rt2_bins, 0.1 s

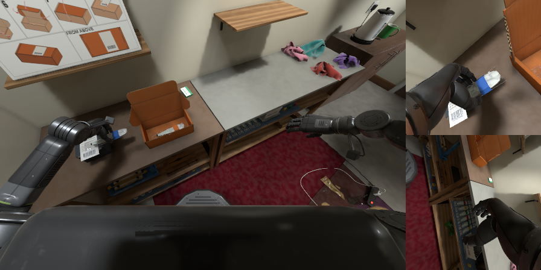R 386 -431 894, 32 -12 -94, 36 93 0, 69, tips 15 5 125, 21 89 126, 4 89 125, -13 90 122, -27 89 109. L 386 431 872, 0 0 -100, -90 -43 0, 41, tips 15 -18 125, 21 -74 126, 4 -74 125, -13 -72 122, -27 -69 110. Base. Head 0 58. Camera 65 -1 1410, 52 0 -86, 0 -100 0

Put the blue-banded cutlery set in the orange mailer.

0 128 128 128 128 128 128 71 128 128 128 128 128 128 128 128 128 128 128 128 128 128 128 133 125 127 128 128 125 185 128 128 128 128 128 128 128 128 128 128 128 128 128 128 128 128 127 131 128 128
